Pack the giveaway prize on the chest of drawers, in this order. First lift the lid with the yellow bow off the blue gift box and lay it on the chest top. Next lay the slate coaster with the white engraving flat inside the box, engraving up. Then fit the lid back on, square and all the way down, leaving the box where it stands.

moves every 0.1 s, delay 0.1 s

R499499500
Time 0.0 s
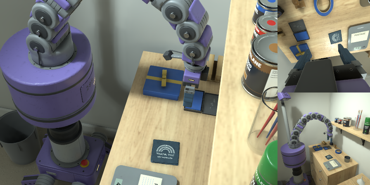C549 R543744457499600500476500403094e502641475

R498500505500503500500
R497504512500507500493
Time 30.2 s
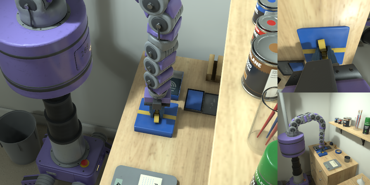C549 R517796475500600500400500507022e520672473

hold
hold
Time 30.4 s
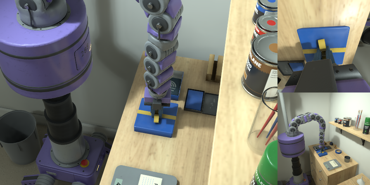C549 R517796475500600500400500508017e520672473

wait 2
R499487501
R500475503501500500500
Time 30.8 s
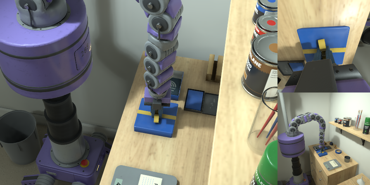C549 R517796475500600500400500508017e520672473

R501467511
R504465521502500501500
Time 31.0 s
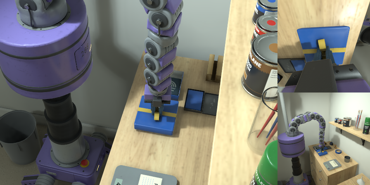C549 R518790476500600500400500508017e519667473

R508474533503500502500
R511486542503500502500
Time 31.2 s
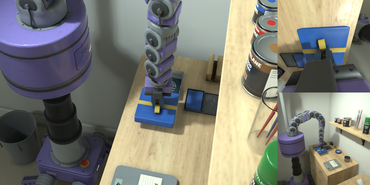C549 R518783480500600501400500507017e520660477

R511494547503500502500
R512497547504501502500
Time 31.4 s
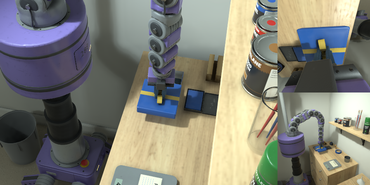C549 R521780489498600503400498508017e522657486

R512499547504501502500
R511500547504500502500
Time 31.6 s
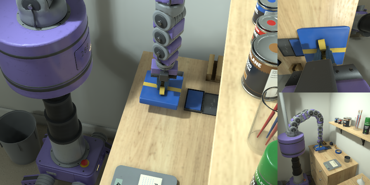C549 R523779499496600505400496508017e524656495

R508503540504500501500
R506506530504500501500
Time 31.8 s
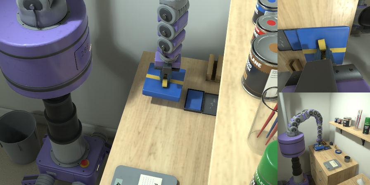C549 R526780509494600507401494508017e526657505

R503505516
R501502504
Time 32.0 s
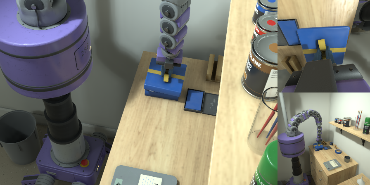C549 R528781516493599509401492508017e527658510

R499500499
hold
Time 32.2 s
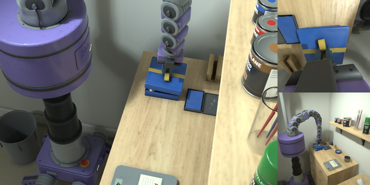C549 R528782518493599510401492508017e528659510

hold
hold
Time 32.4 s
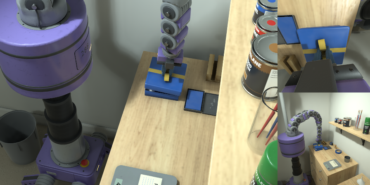C549 R528782517493599510401493508017e528660509

R499506499
R498512499
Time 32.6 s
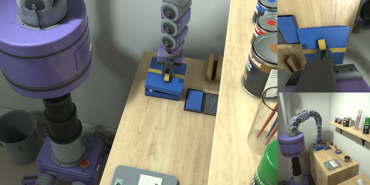C549 R528783518493599510401493508017e528660510

R496509502
R494504505
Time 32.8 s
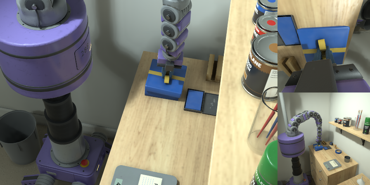C549 R528786518493599510401492508017e528663509

R494504505497500498500
R496506503494500496500
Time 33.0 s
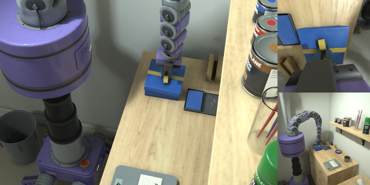C549 R527787519494599510401493508017e528664510

R497509502493500496500
R498511501494500496500
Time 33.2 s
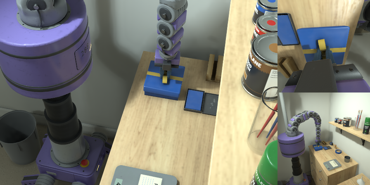C549 R527789520497600505400497508017e527665514

R500510499496500497500
R500508498
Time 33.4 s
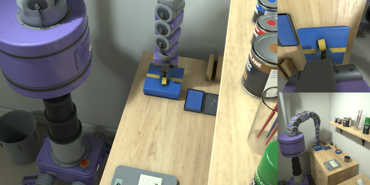C549 R526792520499600501400499508017e527668518

R500506498
R500503498
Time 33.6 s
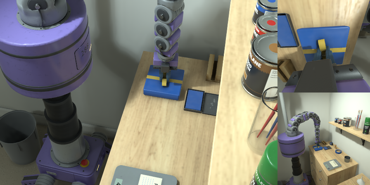C549 R526794520500600500400500508017e527670519

hold
R499500499
